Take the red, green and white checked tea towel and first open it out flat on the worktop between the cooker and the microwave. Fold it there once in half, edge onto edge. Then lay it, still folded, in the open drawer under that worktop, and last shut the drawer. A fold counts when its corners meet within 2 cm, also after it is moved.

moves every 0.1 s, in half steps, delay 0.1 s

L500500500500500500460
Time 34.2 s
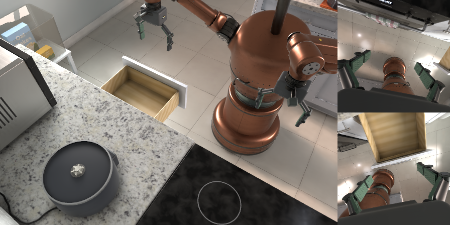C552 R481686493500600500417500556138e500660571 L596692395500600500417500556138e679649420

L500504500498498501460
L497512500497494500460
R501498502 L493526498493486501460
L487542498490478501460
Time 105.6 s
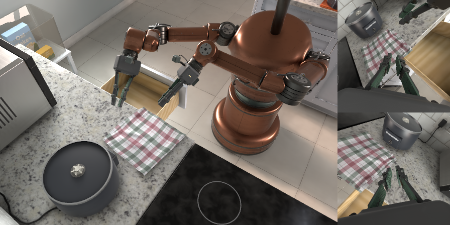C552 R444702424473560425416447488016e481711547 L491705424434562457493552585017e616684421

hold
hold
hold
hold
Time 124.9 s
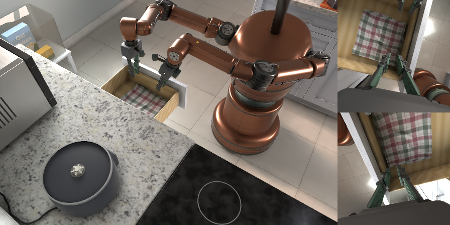C552 R451733501498600497443496418024e487695582 L486734477470594517556503583026e592692448

R500410497 L500410497
R500434497e498484473 L499434498
R500458500e500480482 L500458500
R500478500
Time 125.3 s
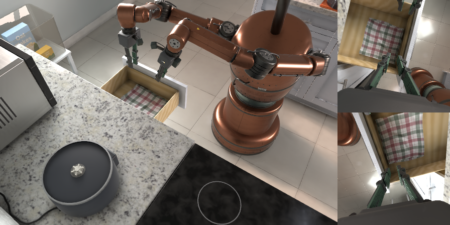C552 R450719501498600497443496418025e486694575 L486719477470594517556503582026e591684456

L502492499
hold
hold
hold
hold
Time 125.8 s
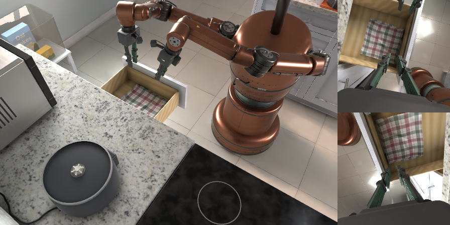C552 R450717501498600497443496418024e486692574 L486717477470594517556503583026e591682458

hold
R502500499
L502498499
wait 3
R511498507499502498476 L510494497496500498500
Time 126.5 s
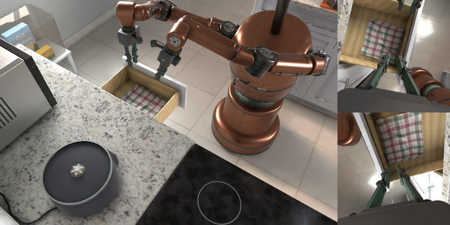C552 R450717500498600497443496418025e486692574 L486717476470594517556503583026e591682458

R523500515499508498500 L520488493492500494500
R543500529497516500500 L539476487487502488500
R559500542496522501500 L557466483480504483500
R575502551493530501500 L574458473475506477500
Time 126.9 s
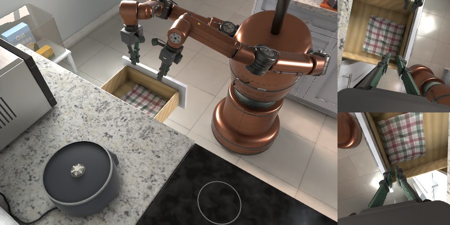C552 R455717504498600496439496421007e487691578 L490715475475596512557505582025e592680459

R583506558493536501500 L586452468471504475500e522452507
R579514559492540499500 L592454466473498478500
R567524553492540497500 L594456465479492484500
R548536543490542495500 L591462459485482492500e555458432
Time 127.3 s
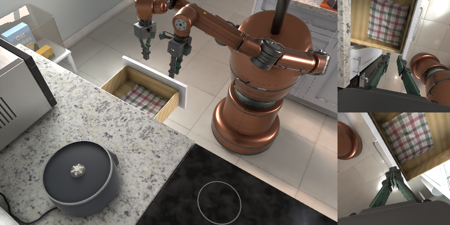C552 R468719513495600492423491437000e496686596 L504707470487599496559511580025e595673458

R531546534490542495500 L589466456490474498500e568452426
R519556526489544496500 L587472454496468501500e580452424
R513564518489542496500 L586476456498464504500e580460427
R504570507486542496500 L577480455501464504500e572470436
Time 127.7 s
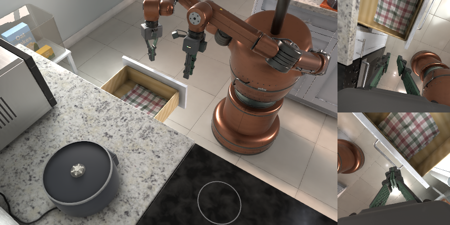C552 R474728519495599487409490460000e506682609 L520701462489599488546515588025e606665446

R495568497486540496500 L564484461501464504500
R488556486486538496500 L548488470503472503500
R481540474485536497500e498504501 L533492480501480502500
R473524460485534497500 L518496487
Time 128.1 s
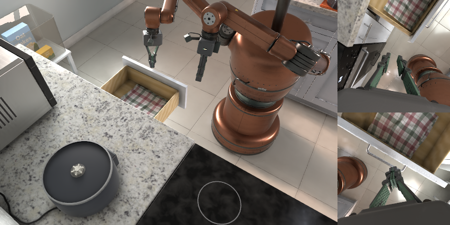C552 R473739518493598481402490484000e512679614 L531698456488598486527516595025e618660435

R463512445482532500500 L508498494500494500500
R453506430479532500500
R440504412474532504500
R433504402471532503500
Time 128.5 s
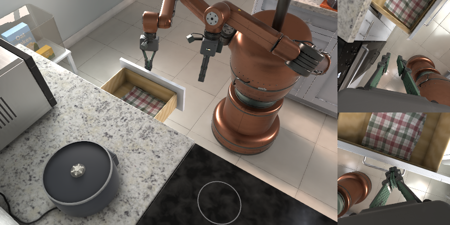C552 R467742509490595472401491505000e508681611 L533698455489598486523516596025e620660434

R430506397468530506500 L499500498
R429506395468530506500
R428504394468532506500
R426504395468532506500
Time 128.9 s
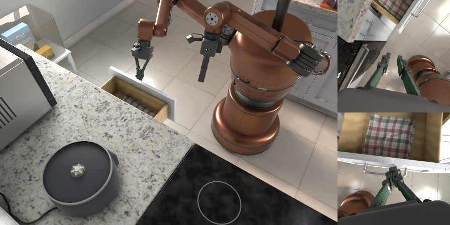C552 R456743492481589458404491525000e501684604 L533698455489598486523516596026e620660434

R426504395467532504500
R427504396468530506500
R428504401468530506500
R435504408473526505500
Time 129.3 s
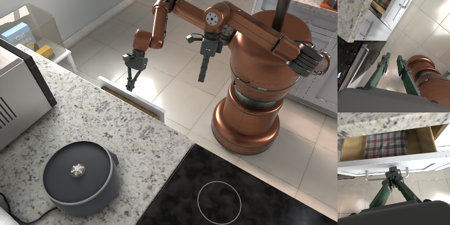C552 R444744473469579447411495545000e494690595 L532698455489598486523516596026e620660434

R442502420477522504500
R453500435484514503500
R460500450491508502500e479524454
R466500460
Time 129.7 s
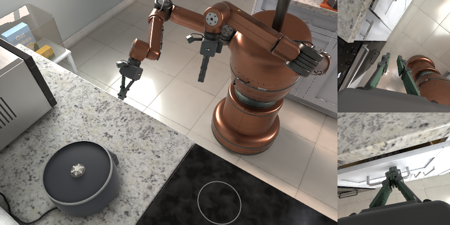C552 R435744460461572442417500555000e488698585 L532698455489598486523516596025e620660434

R470498465
R473498468
R477498473
R482498482
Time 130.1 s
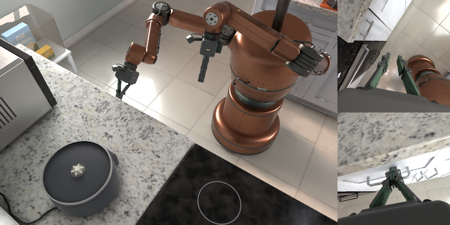C552 R431744454461571441417501556000e485701579 L532698455489598486523516596026e620660434

R490498488
hold
R491498492
hold
hold
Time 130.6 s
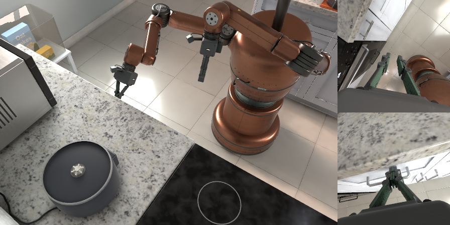C552 R430744453461572442417500556000e484702576 L532698455489598486523516596026e620660434

hold
hold
L499502498
L497504497
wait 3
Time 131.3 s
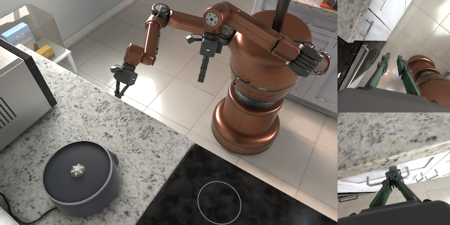C552 R430744453461572442417500556000e484702576 L532698454489598486523516596025e620660434

R496496498498500501540 L500500500502500499540
R504492507498500501540 L500500500502500499540
R516484525498500501540 L500500500500500500540
R531476542500500503540 L502498499500500500538
R542464561501500502540
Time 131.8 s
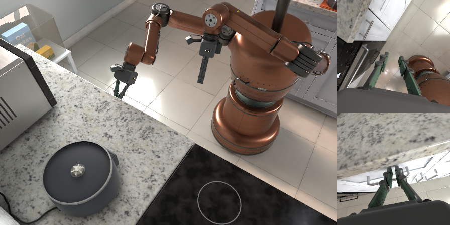C552 R430744454461571441417501556016e485701578 L532699454489599487523515596041e620660434

R546456569504500499540
R546442566508500494535
R542430561513500491500
R536420551517500489500
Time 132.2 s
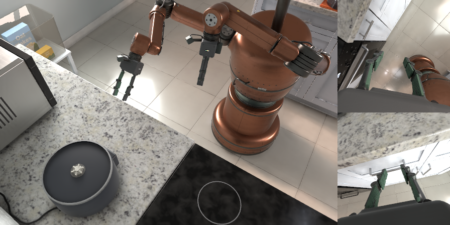C552 R438737465461572443417500556053e490694589 L532698454489599487523515596070e620660434

R529422541518500487500
R522436526517500489500
R517454517513500491500
R511476509
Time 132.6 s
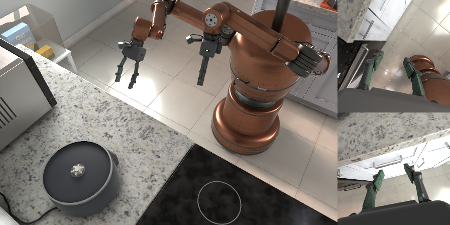C552 R443723473466579450418500557070e491691590 L532698454489599487523515596070e620660434

R504488505503500497500 L501500502
hold
hold
hold
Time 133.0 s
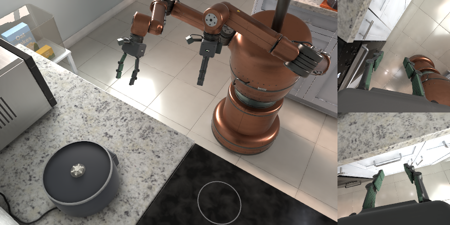C552 R444720474467582453418500557070e491691588 L532698454489599487523515596070e620660434

hold
hold
L501498502
L503498503
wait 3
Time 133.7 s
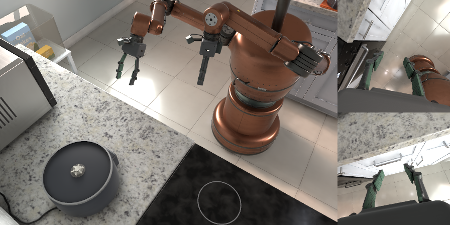C552 R444720474468582453418500557070e491691588 L532698455489599487523515596070e620660434

L502498499
hold
hold
hold
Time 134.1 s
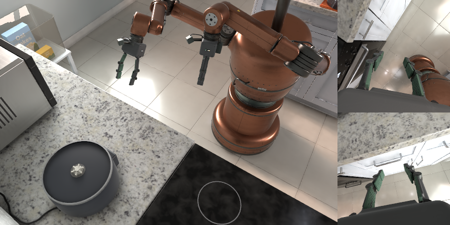C552 R444720474468582453417500557070e491691588 L532698455489599487523515596070e620660434

hold
hold
hold
hold
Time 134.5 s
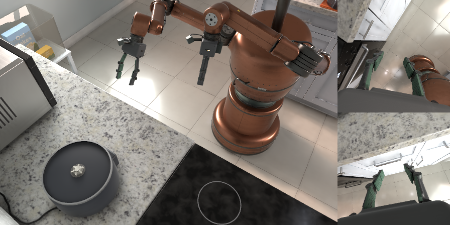C552 R444720474468582453417500557070e491691588 L532698455489599487523515596070e620660434

done
